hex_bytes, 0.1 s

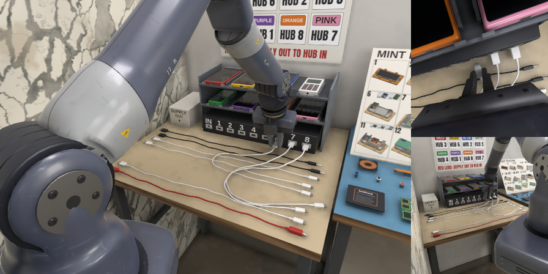R 184 434 713, 15 95 26, 87 0 -49, 15. Base. Camera 471, -3 49 87, 100 7 0

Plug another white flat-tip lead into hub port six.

80D7FE803800800800FEF800800800
